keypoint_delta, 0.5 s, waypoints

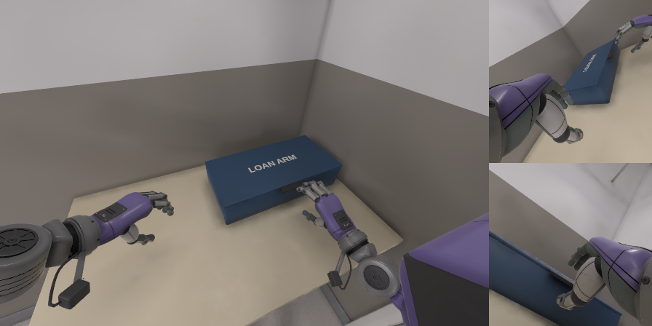R 172 436 326, -33 56 76, -22 -83 51, 60, tips 15 9 124, 21 85 125, 4 84 125, -13 85 121. L -198 387 227, 16 94 30, -44 34 -83, 50, tips 15 -14 124, 21 -79 125, 4 -79 125, -13 -79 122. Base. Head -20 41. Camera 1309, 0 66 75, 100 0 0

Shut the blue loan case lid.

R514493466503506495499500502t500500500i500500500m500500500r500500500 L500500500498502496502499504t500500500m500500500r500500500 B500500500 E500500
